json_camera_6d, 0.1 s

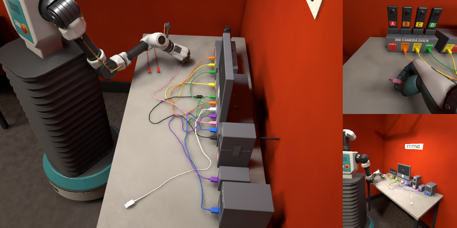R 73 -324 1763, 20 19 96, 93 26 -25, 3, tips 16 34 124, 16 60 125, 7 43 74, -10 40 66, -21 39 59. Base. Camera 1089, 0 -68 -73
{"arm": {"position": [0.073, -0.324, 1.763], "rotation": [0.299, -0.947, 0.120, 0.933, 0.263, -0.246], "gripper": 0.003, "thumb": [0.016, 0.034, 0.124], "index": [0.016, 0.060, 0.125], "middle": [0.007, 0.043, 0.074], "ring": [-0.010, 0.040, 0.066], "little": [-0.021, 0.039, 0.059]}, "base": [0.000, 0.000, 0.000]}

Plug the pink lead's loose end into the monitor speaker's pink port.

{"arm": {"position": [0.076, -0.327, 1.733], "rotation": [0.320, -0.940, 0.116, 0.923, 0.282, -0.261], "gripper": 0.000, "thumb": [0.016, 0.042, 0.121], "index": [0.017, 0.052, 0.122], "middle": [0.007, 0.043, 0.071], "ring": [-0.010, 0.040, 0.063], "little": [-0.021, 0.039, 0.056]}, "base": [0.000, 0.000, 0.000]}
